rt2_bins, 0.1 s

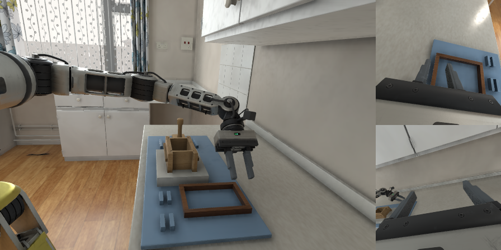R 364 -437 376, 94 33 -7, 33 -94 -3, 110. L 626 158 82, 16 -73 -67, -98 -22 0, 36. Base. Camera 505 -344 370, -5 95 -31, 100 7 5

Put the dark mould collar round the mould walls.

0 128 128 128 128 128 128 0 128 128 127 128 128 128 171 128 128 128
